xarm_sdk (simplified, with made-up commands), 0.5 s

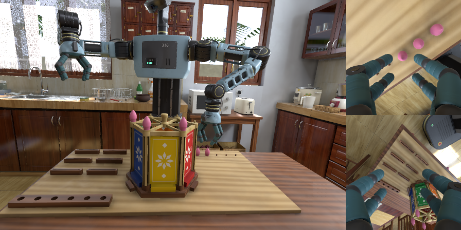R 444 -257 343, 10 14 -99, -82 57 0, 60, tips 19 -38 131, 19 38 131, -19 38 131, -19 -38 131. L 306 295 84, 6 -4 -100, -42 -91 1, 33, tips 19 24 131, 19 -25 131, -19 -24 131, -19 24 131. Base. Camera 1070 273 347, -96 -18 -20, -20 98 4
right.set_servo_cartesian([444.0, -256.5, 343.0, -179.9, 9.5, -124.7])
right.set_gripper_position(458)
right.move_thumb(18.9, -38.3, 130.8)
right.move_index(18.6, 38.1, 130.9)
right.move_middle(-18.6, 38.4, 130.6)
right.move_ring(-18.6, -38.2, 130.8)
left.set_servo_cartesian([305.5, 295.2, 84.0, 179.7, -4.3, -24.7])
left.set_gripper_position(249)
left.move_thumb(19.1, 24.2, 131.1)
left.move_index(18.6, -24.7, 130.7)
left.move_middle(-18.6, -23.9, 130.8)
left.move_ring(-18.6, 23.6, 130.6)
base.move(0.0, 0.0, 0.0)

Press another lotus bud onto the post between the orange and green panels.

right.set_servo_cartesian([444.3, -256.4, 342.7, -179.9, 9.5, -124.7])
right.set_gripper_position(462)
right.move_thumb(19.0, -38.8, 130.7)
right.move_index(18.6, 38.8, 130.7)
right.move_middle(-18.6, 39.2, 130.3)
right.move_ring(-18.6, -39.0, 130.6)
left.set_servo_cartesian([294.4, 302.4, 34.6, 179.8, -4.4, -24.8])
left.set_gripper_position(251)
left.move_index(18.6, -24.5, 130.8)
left.move_middle(-18.6, -23.9, 130.6)
left.move_ring(-18.6, 23.7, 130.6)
base.move(0.0, 0.1, 0.0)
